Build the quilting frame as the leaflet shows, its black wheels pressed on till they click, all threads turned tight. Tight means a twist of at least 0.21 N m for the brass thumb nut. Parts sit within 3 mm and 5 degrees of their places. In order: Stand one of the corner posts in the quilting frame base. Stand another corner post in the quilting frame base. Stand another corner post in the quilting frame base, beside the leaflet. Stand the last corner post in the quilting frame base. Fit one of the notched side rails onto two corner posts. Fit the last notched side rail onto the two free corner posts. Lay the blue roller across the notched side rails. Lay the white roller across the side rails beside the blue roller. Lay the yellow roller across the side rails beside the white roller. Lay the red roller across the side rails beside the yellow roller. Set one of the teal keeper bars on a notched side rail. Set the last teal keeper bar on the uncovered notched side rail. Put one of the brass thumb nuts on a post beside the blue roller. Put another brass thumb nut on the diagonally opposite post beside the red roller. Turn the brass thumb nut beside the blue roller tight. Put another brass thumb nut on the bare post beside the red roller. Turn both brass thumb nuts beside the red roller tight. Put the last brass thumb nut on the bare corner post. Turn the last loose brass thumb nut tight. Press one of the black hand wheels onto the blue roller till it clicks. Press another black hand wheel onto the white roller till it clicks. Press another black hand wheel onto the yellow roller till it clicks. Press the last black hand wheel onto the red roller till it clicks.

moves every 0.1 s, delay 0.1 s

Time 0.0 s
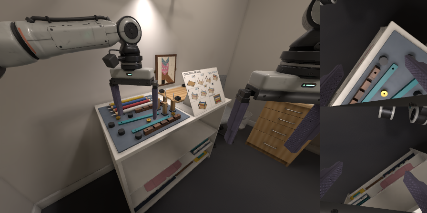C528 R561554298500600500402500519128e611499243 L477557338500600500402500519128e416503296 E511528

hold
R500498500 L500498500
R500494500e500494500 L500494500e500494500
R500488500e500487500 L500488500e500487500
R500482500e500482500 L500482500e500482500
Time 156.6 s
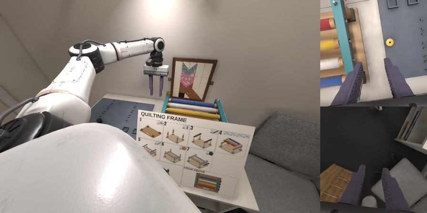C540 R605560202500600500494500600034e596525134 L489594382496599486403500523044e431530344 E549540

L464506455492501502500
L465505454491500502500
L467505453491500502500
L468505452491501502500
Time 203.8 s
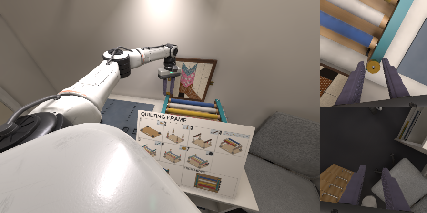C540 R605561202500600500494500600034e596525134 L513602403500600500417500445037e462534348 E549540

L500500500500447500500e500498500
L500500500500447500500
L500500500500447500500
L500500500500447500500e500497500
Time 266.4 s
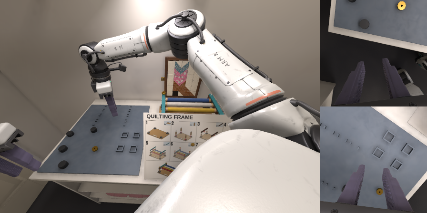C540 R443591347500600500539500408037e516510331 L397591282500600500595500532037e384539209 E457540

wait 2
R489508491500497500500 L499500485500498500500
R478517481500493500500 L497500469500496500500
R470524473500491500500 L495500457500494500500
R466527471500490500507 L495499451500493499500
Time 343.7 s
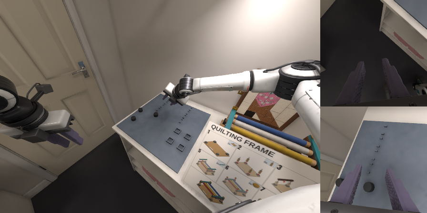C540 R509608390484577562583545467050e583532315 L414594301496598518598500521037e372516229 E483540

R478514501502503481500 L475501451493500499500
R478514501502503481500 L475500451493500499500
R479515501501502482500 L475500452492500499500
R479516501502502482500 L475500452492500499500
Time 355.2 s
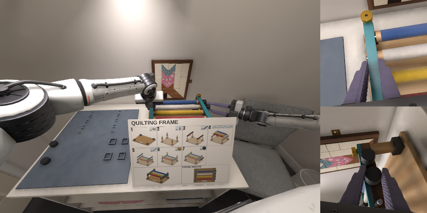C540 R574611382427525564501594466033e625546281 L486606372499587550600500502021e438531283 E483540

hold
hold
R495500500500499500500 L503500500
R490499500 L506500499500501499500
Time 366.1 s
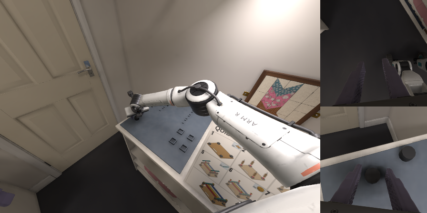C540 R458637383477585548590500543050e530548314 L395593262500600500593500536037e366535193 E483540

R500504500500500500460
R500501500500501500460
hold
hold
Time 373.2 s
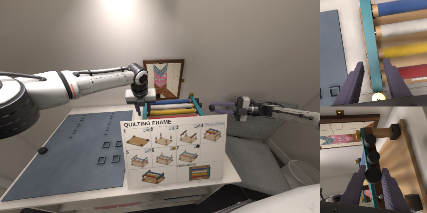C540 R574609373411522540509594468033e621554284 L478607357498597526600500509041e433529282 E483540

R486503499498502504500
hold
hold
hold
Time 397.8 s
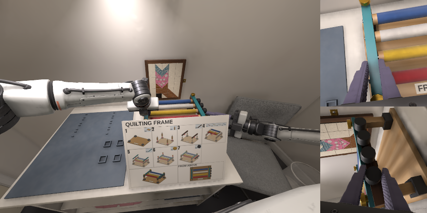C540 R566611360425525561503594466033e632543266 L480606359495586550600501507021e425528281 E483540

hold
hold
R481495497500495502500 L525499496500505493500
R489497498500496502500 L518500497500503495500
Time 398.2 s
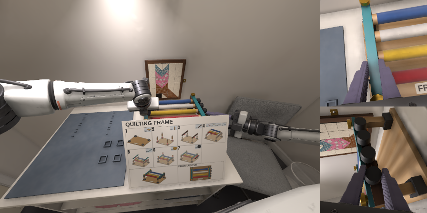C540 R567611359425525561503594466033e632543265 L480606358495586550600501507021e425528281 E483540

R494498499500498501500 L511500497500502496500
R499499500500499501500 L505500498500501497500
R503500500500500500500 L500500499500500498500
R506500500500501500500 L497500499500499499500
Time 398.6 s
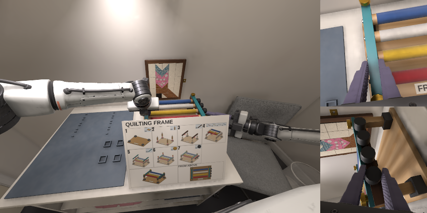C540 R567611359424525561503594466033e632543266 L480606358496586550600501507021e425528281 E483540

R506500500 L496500499500499500500
hold
R503500500500501500500
hold
L498500499
R500500500 L500500499
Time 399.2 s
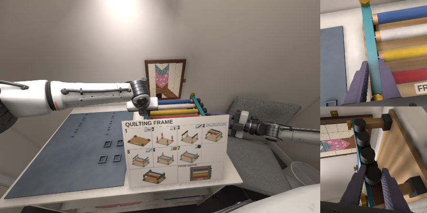C540 R568611359425525561503594466033e632543265 L479606358496586550600500507021e424528281 E483540

R498500500500500500511 L501500499500500500516
hold
hold
R499500499
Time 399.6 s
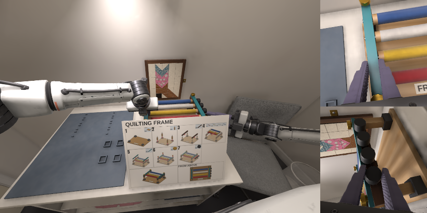C540 R567611360425525561503594466036e632543266 L480606358497586550600500507037e424528281 E483540

L500500500
R500500500
R503499500 L500498500
R514497496 L500486500
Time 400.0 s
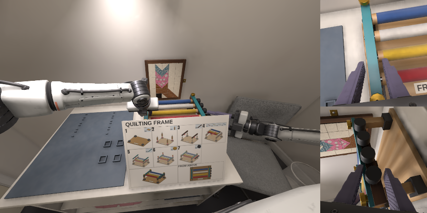C540 R567611359425525561503594466044e632543265 L480606358497586550600500507037e424528281 E483540

R527492492e506497484 L499473500
R536481491e507493476 L496462497
R537470492500500500516e507491472 L492457494500500500523
R535463493 L488456491
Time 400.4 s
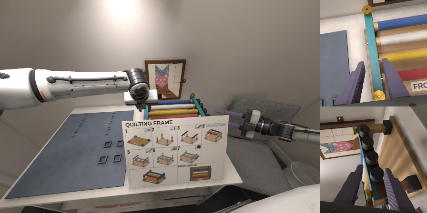C540 R581603356425525561503594466044e634541255 L478591357497586550600500507037e421520278 E483540

R531461495 L486460489
R523468496 L488469490
R516477498 L491479493
R509488500 L495489497
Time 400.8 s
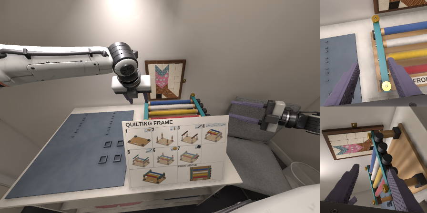C540 R592590354425525561503594466060e636538247 L473577353497586551600500507060e415513274 E483540

hold
R500500500
hold
hold
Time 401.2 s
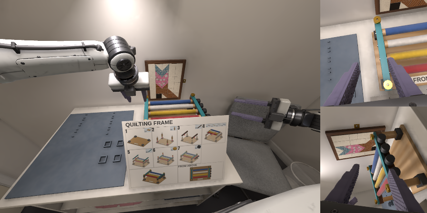C540 R593589354425525561503594466060e636537246 L473576353497586550600500507060e415513274 E483540

hold
hold
hold
hold
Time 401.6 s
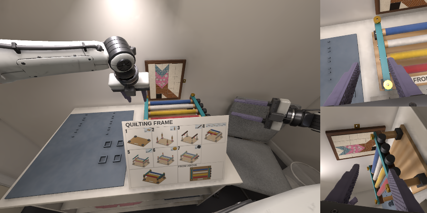C540 R593589354425525561503594466060e636537246 L473576353497586550600500507060e415513274 E483540

hold
hold
hold
hold
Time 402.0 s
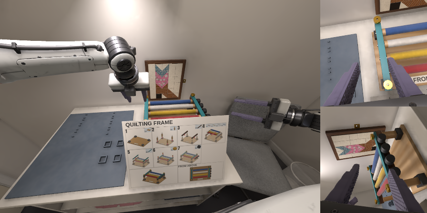C540 R593589354425525561503594466060e636537246 L473576353497586550600500507060e415513274 E483540

done
